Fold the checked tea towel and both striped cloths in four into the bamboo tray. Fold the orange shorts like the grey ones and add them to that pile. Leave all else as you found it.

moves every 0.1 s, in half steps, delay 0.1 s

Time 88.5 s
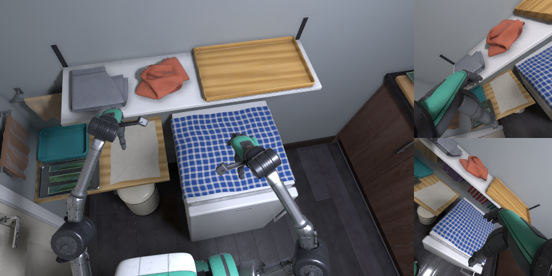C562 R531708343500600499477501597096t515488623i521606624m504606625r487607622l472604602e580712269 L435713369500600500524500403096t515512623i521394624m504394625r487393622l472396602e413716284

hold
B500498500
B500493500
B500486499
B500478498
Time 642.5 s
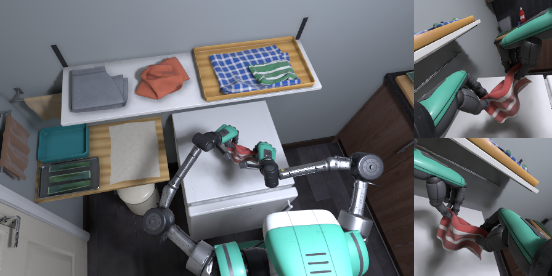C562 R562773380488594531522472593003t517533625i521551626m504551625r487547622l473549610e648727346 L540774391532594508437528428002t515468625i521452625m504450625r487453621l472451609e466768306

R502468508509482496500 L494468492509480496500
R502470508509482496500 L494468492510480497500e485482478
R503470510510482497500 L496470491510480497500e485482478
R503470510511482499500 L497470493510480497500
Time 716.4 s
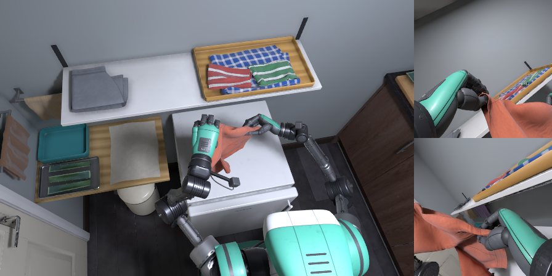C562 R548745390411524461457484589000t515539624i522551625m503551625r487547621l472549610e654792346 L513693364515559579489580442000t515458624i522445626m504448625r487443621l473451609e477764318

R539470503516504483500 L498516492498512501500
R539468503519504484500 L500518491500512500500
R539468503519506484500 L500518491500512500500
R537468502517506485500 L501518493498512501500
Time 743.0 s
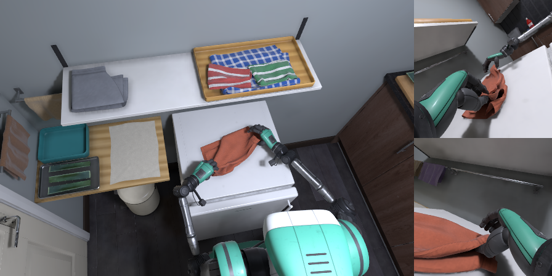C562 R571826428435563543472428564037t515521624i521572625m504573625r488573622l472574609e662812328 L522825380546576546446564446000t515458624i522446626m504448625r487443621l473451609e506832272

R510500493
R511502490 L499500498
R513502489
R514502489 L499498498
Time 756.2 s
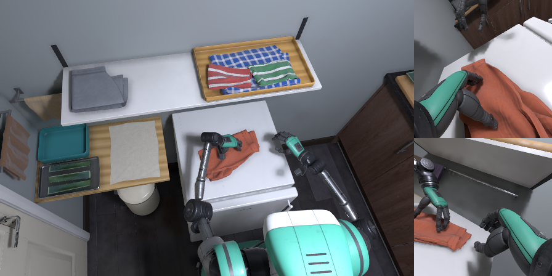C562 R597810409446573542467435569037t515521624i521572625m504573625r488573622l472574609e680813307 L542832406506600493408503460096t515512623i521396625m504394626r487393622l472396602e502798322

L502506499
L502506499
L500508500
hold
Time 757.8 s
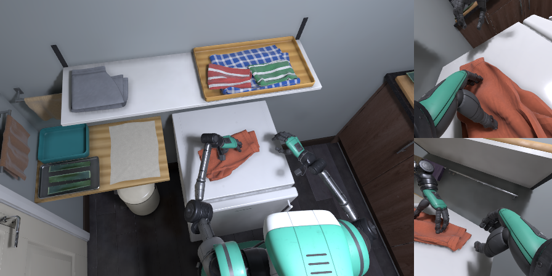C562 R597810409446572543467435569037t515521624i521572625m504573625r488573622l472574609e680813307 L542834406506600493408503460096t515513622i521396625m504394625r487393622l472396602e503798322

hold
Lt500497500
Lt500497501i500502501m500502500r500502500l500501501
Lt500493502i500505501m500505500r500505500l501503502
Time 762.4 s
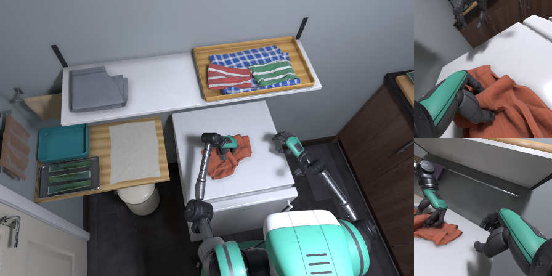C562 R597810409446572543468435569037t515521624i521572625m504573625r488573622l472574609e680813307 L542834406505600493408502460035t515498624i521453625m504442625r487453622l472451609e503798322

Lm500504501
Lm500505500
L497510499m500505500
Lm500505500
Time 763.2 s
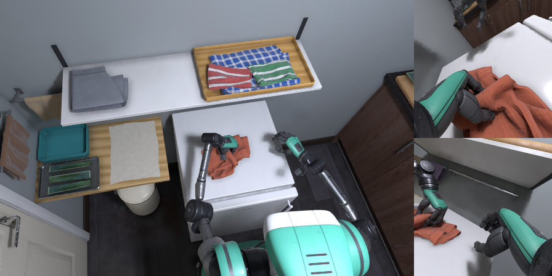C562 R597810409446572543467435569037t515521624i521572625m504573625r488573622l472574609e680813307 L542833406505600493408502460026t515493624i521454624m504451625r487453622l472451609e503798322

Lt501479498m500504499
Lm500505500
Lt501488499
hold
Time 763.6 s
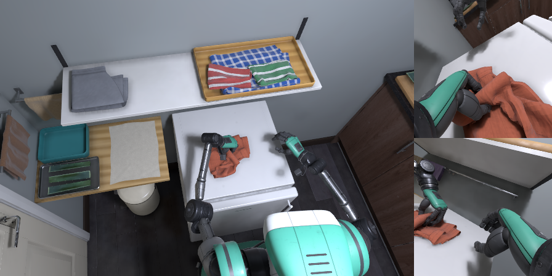C562 R597810409446572543467435569037t515521624i521572625m504573625r488573622l472574609e680813307 L542833406505600493408502460009t515478624i520456623m504453625r488453622l472451609e503798322

L497508499t501488498m501503499
hold
hold
hold
L499510498
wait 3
L497508499
hold
hold
L499510498
hold
hold
L497508499
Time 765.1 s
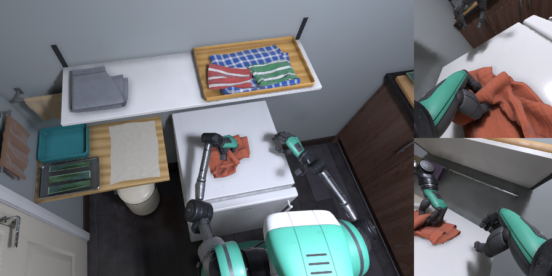C562 R597810409446572543467435569037t515521624i521572625m504573625r488573622l472574609e680813307 L542833406505600493408502460007t515476624i521455624m505453625r487453622l472451609e503798322

hold
hold
L499510498
hold
hold
hold
L497508499
hold
hold
L499510498
hold
hold
hold
L497508499
hold
hold
L499510498
hold
hold
hold
L497508499
hold
hold
L499510498
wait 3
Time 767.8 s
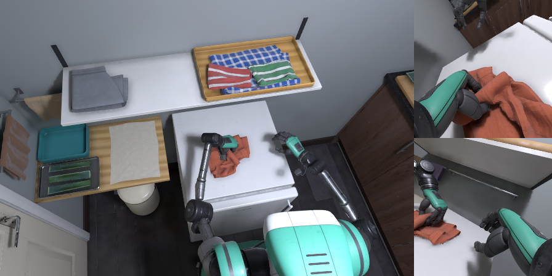C562 R597810409446572543467435569037t515521624i521572625m504573625r488573622l472574609e680813307 L542833406505600493408502460006t515475624i521455624m504454625r487453622l472451609e503798322

Lt501487497i500505498m500504498
Lt501480495i499509496m500505497
Lt502477494i499510496m500506497
L497508499
Li499510495
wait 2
L498500501t502479493
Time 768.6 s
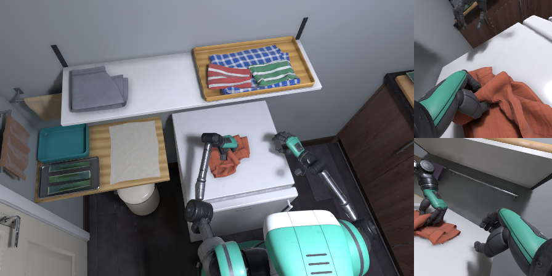C562 R597810409446572543467435569037t515521624i521572625m504573625r488573622l472574609e680813307 L542833406505600493408502460004t515473624i520454624m504454625r487453622l472451609e503798322

L499496498
L499490498
L499480498
L499468498t502480494
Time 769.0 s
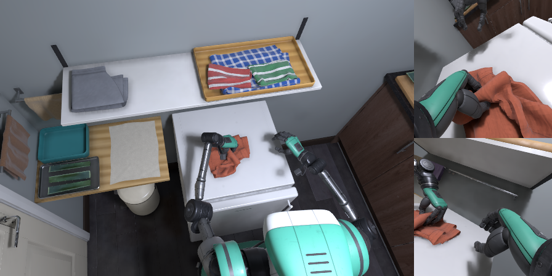C562 R597810409446573542467435569037t515521624i521572625m504573625r488573622l472574609e680813307 L542832406505600493408502460003t515472624i520454624m504454625r487453622l472451609e503798322

L500462496
L500460496
L500460496502498499500
L500460496502496499500
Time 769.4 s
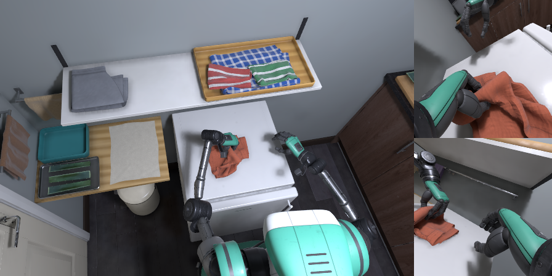C562 R597810409446572542467435569037t515521624i521572625m504573625r488573622l472574609e680813307 L542824405505600493408502460003t515472624i520454624m504454625r487453622l472451609e502796323

L499460494502496499500
L498460492502496499500
L498460492502496499500
L498460492502494499500
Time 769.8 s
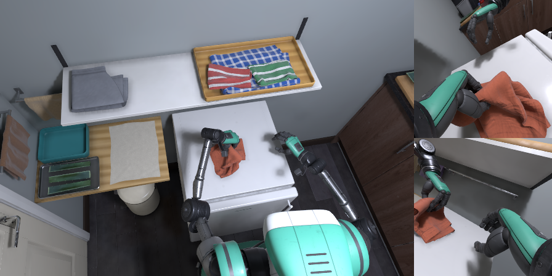C562 R597810409446572542467435569037t515521624i521572625m504573625r488573622l472574609e680813307 L542816404506600495410504457003t515472624i520454624m504454625r487453622l472451609e500796322

L497460493504494498500
L496462491504494498500
L497462490504494498500
L499462489504492500500
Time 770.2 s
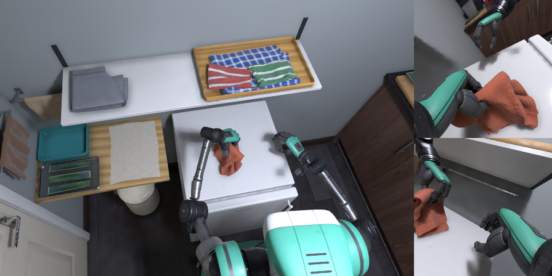C562 R597810409446573542467435569037t515521624i521572625m504573625r488573622l472574609e680813307 L541808402507600498412506453003t515472624i520454624m504454625r487453622l472451609e498795322

L497462490504490500500
L497462488504488498500
L497462488504490498500
L498462486504490500500
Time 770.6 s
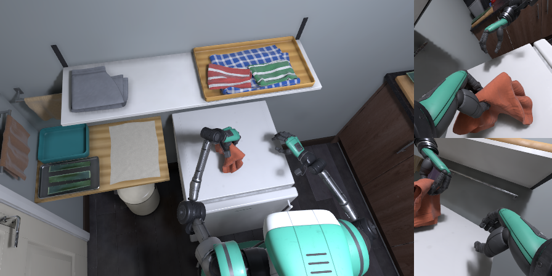C562 R597810409446573542467435569037t515521624i521572625m504573625r488573622l472574609e680813307 L541800400508600502416508447003t515472624i520454624m504454625r487453622l472451609e495795320

L498462486504490500500
L498468487502490499500
L497472490502492499500
L498478492502494499500
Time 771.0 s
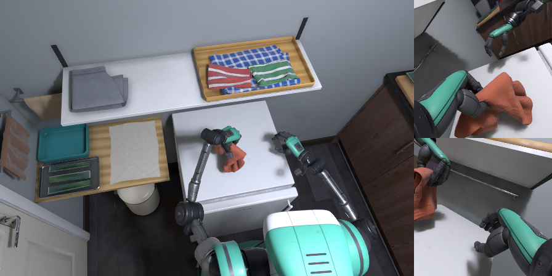C562 R597810409446572542467435569037t515521624i521572625m504573625r488573622l472574609e680813307 L540793398508600505420510441003t515472624i520454624m504454625r487453622l472451609e493795319

L499484494502496499500
hold
hold
hold
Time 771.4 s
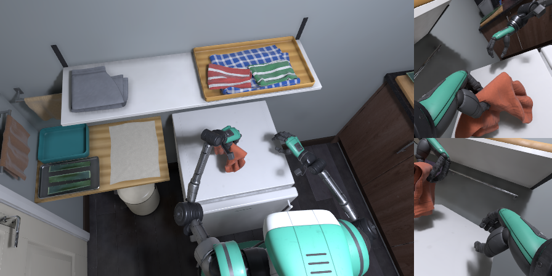C562 R597810409446573542467435569037t515521624i521572625m504573625r488573622l472574609e680813307 L540791397509599506421510439003t515472624i520454624m504454625r487453622l472451609e493795319

R499494498 L496494497502498499500
R499490498501500497500 L495488494502494499500
R498484496 L491484491504490498500
R500478496501502497500 L490480489505488496500
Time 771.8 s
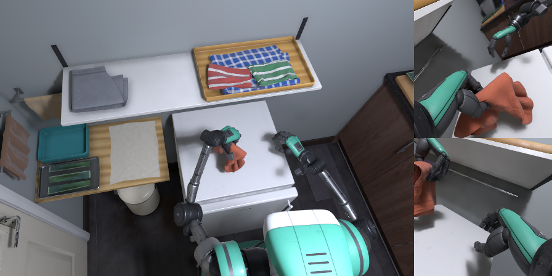C562 R597809409447573543467435569037t515521624i521572625m504573625r488573622l472574609e680813307 L540789396509599507423511437003t515472624i520454624m504454625r487453622l472451609e492795319

R499472494501502497500 L487474486505486496500
R498468492500502496500 L483468484506484495500
R497464493500502496500 L481466483506482495500
R497464493500502496500 L481466483506480495500
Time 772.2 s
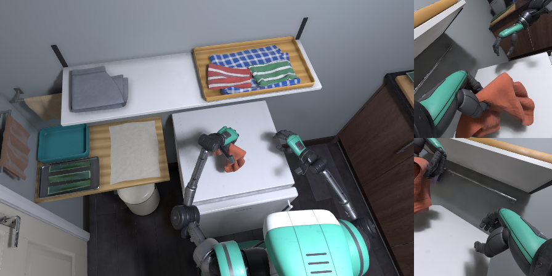C562 R597803407449574544466436569037t515521624i521572625m504573625r488573622l472574609e679812308 L537784394512598513431517430003t515472624i520454624m504454625r487453622l472451609e489796316

R496462491 L479466484506480495500
R496462491502502495500 L479464484506482495500
R496462491 L480464485506482495500
R496462491500502496500 L478466486506482495500
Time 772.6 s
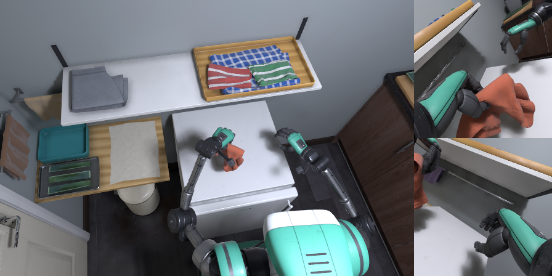C562 R596795406452575545465437569037t515521624i521572625m504573625r488573622l472574609e679812311 L532777391513597519442523422003t515472624i520454624m504454625r487453622l472451609e486797314

R496460491500500496500 L475466485508480494500
R495458489502500495500 L475464485511480495500
R494456487 L474464484511478495500
R492456488500500496500 L472462484512478497500
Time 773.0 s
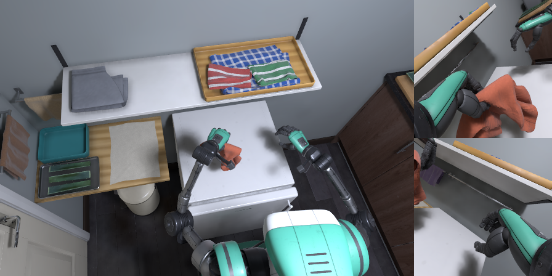C562 R595785404455577545463437569037t515521624i521572625m504573625r488573622l472574609e678809316 L527768388514595529457532416003t515472624i520454624m504454625r487453622l472451609e482797311

R492454488500500496500 L471462485512478497500
R490452489500500496500 L469462486512478497500
R489454487500500496500 L468464484513478496500
R489454487502500495500 L468464484513478496500
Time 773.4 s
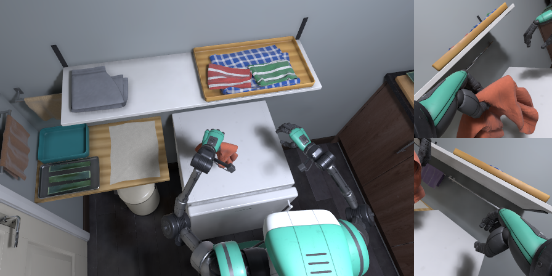C562 R593777402457578545461439569037t515521624i521572625m504573625r488573622l472574609e677806321 L521762386511592538470540413003t515472624i520454624m504454625r487453622l472451609e480797309

R489452487502498495500 L471464485512478497500
R489454487500498496500 L472464487512478497500
R489456487500500496500 L474468488512478497500
R490458489 L477470489512480497500
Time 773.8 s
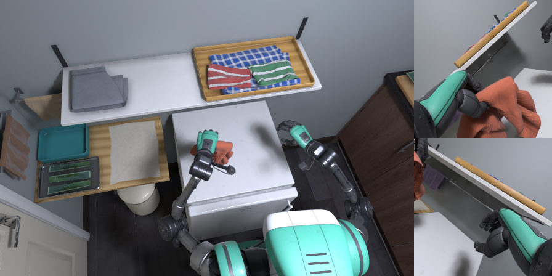C562 R591766399460579546459440568037t515521624i521572625m504573625r488573622l472574609e675800329 L514753383506587549487549414003t515472624i520454624m504454625r487453622l472451609e477796307

R490460489501500497500 L479470488513482498500
R492460488502500495500 L479472488513484500500
R492460488 L480474490512484501500
R490462489503498496500 L482474491512484501500
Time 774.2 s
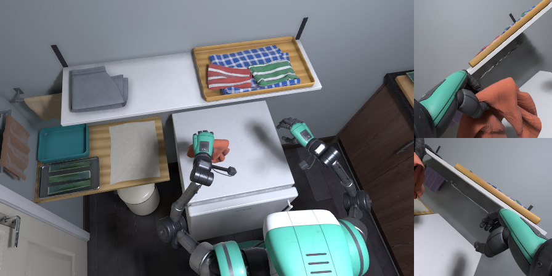C562 R589759397462580547457440568037t515521624i521572625m504573625r488573622l472574609e673797334 L510748381501583556496556417003t515472624i520454624m504454625r487453622l472451609e476795306

R491464491503498496500 L482474491512484501500
R491464491502500495500 L482476491512484501500
R491464491 L485476492511484499500
R490466489501500497500 L485478492511486499500
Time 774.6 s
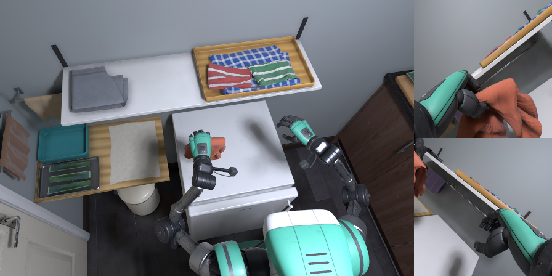C562 R587752395464581547455441567037t515521624i521572625m504573625r488573622l472574609e670792339 L506743380494578563506563423003t515472624i520454624m504454625r487453622l472451609e474794305

R491472491501500497500 L488480493512488501500
R492476493501500497500 L490484494510488502500
R496480495501500497500 L494488496506490499500
R496486497 L495492498504494500500
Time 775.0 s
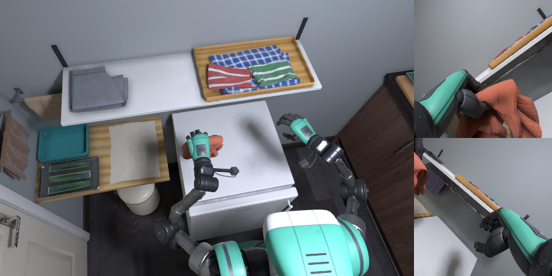C562 R585746394466581548454441567037t515521624i521572625m504573625r488573622l472574609e667787343 L503739379488573567512569428003t515472624i520454624m504454625r487453622l472451609e474793305

hold
R499498498 L499498498
hold
hold
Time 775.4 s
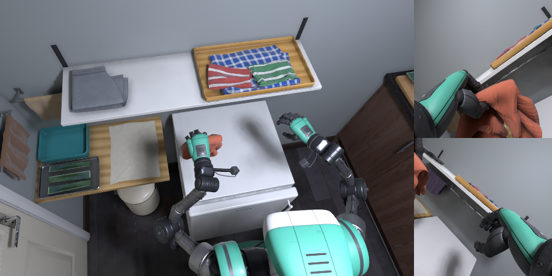C562 R585745393466581548453441566037t515521624i521572625m504573625r488573622l472574609e666786344 L502738379487572568513570429003t515472624i520454624m504454625r487453622l472451609e474793305

hold
R501492497 L501492497
R501482497e498486496 L501482497e504484498
R501470497502500499500e500472491 L501470497e506472495
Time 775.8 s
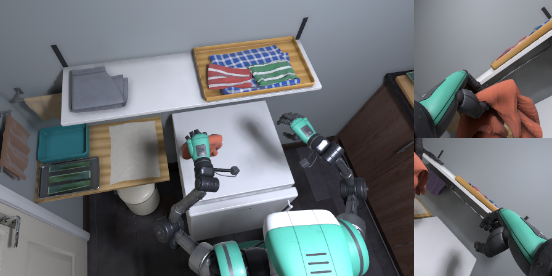C562 R585744393466581548453441566037t515521624i521572625m504573625r488573622l472574609e666785344 L502738378487572568513570429003t515472624i520454624m504454625r487453622l472451609e474793305

R501458497e502460486 L500458496e506462490
R500454496e501456488 L502454495e507456492
R501444497e497450493 L501444497e507450497
R500450500500500500500e498452492 L500448500e507452497
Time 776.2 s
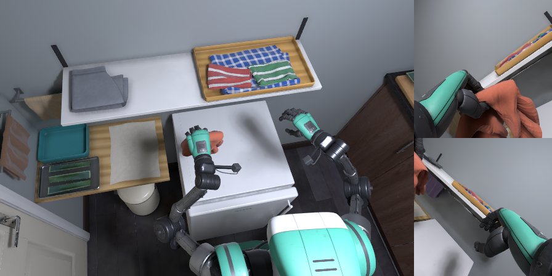C562 R585734392466581549453441566037t515521624i521572625m504573625r488573622l472574609e665777343 L503728378487572568513570429003t515472624i520454624m504454625r487453622l472451609e475785304

R501452502e498454492 L501452502e506454495
R501456502e500456491 L501458502e505458491
R500460500e501458488 L500460500e504460489
R499460498e501458488 L500460500e504460489
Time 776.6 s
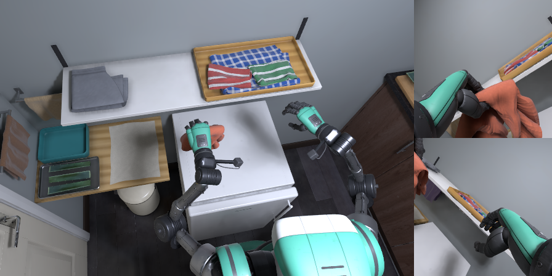C562 R585724393466581549453441566037t515521624i521572625m504573625r488573622l472574609e665767341 L502718378487572568513569429003t515472624i520454624m504454625r487453622l472451609e476775303

R499456498e500456491 L500456500e505458491
R500456500e500456491 L500454500e505456493
R501458502e500456491 L500456500e505456493
R501456502e501454493 L500456500e504456494
